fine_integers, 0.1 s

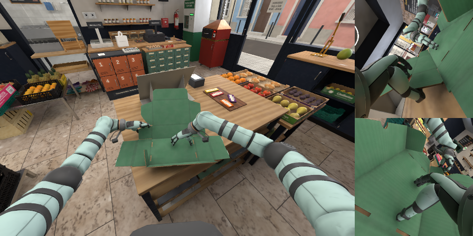R 508 -57 873, 0 2 -100, 6 100 2, 81, tips 13 -11 103, 18 89 104, 3 90 105. L 598 145 904, 28 -57 -78, 4 81 -58, 30, tips 13 -10 91, 13 -69 91, 5 -37 63. Base. Camera 125 -6 1417, 74 -5 -67, -6 -100 0
50759,-5704,87342,1006,31371,278,8060,1320,-1081,10286,1774,8891,10398,348,8999,10501,59764,14458,90426,-611,27228,-8799,3008,1300,-997,9068,1285,-6874,9096,489,-3656,6253,0,0,0

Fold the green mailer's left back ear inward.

50652,-5735,86909,995,31430,-32,8060,1312,-1097,10379,1777,8970,10372,347,8763,10640,57590,13892,92146,-1005,26992,-8178,3011,1301,-976,9040,1260,-6887,9069,471,-3672,6226,-3,2,2
